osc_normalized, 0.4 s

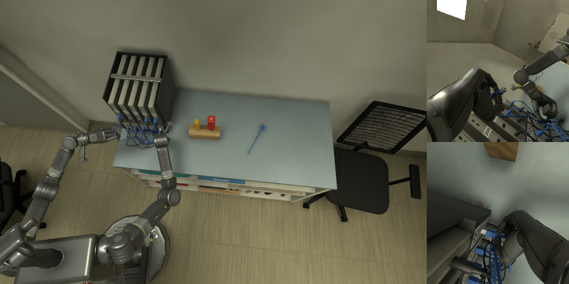R 660 -345 46, 59 61 -52, -14 -56 -82, 0, tips 17 36 106, 20 52 108, 6 45 63, -10 42 56, -22 42 51. L 580 -201 272, 32 -78 -54, 28 62 -73, 1, tips 18 -34 106, 19 -56 108, 7 -45 63, -10 -43 56, -22 -42 51. Base. Camera 83 -616 1354, 35 -5 -93, -12 -99 1

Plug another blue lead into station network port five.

[0.014, -0.023, 0.035, 0.000, 0.000, 0.000, 1.00, 0.000, 0.000, 0.000, 0.000, 0.000, 0.000, 0.000, 0.000, 0.000, 0.000, 0.000, 0.000, 0.000, 0.000, 0.000, 0.000, 0.000, 0.000, 0.000, 0.000, 0.000, 1.00, 0.000, 0.000, 0.000, 0.000, 0.000, 0.000, 0.000, 0.000, 0.000, 0.000, 0.000, 0.000, 0.000, 0.000, 0.000, 0.000, 0.000, 0.000]
